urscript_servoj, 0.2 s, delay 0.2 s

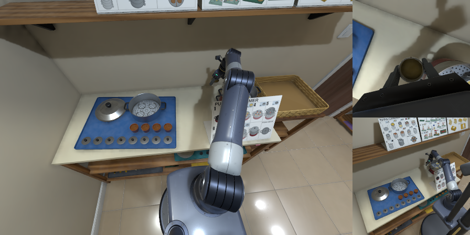R joints 21 73 25 15 74 -62, 737 -200 983, 23 18 -96, 61 -79 0, 58. Torso joints 577. Base. Head -6 54. Camera 15 146 1593, 58 -6 -81, -10 -99 0
servoj([0.3692, 1.2676, 0.4302, 0.2664, 1.2934, -1.0855])
rq_move(120)
set_torso([0.577])
set_base([0.000, 0.000, 0.0000])
set_head([-0.1007, 0.9494])

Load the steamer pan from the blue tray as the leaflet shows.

rq_move(142)
set_base([0.001, -0.105, 0.0011])
set_head([-0.0997, 0.9494])
